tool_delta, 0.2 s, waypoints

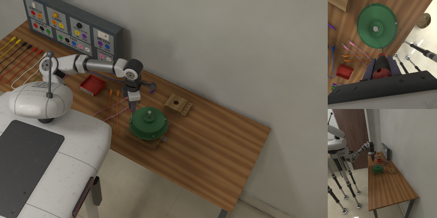R -30 1349 1088, 0 100 0, 22 0 -98, 32. Base. Camera 1569, 6 78 62, 100 -8 0

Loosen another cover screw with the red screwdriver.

R500500506501500514468
